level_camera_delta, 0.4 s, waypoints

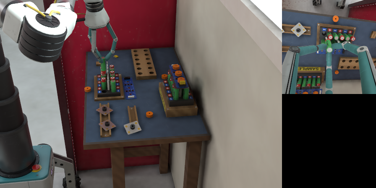R -145 641 1227, 5 99 13, 29 -14 95, 14, tips 0 -13 200, 12 7 199, -12 7 200. Camera 804, 0 55 84, 100 1 0

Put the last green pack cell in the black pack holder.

R498566492500499499487t500506498i493496497m509495497
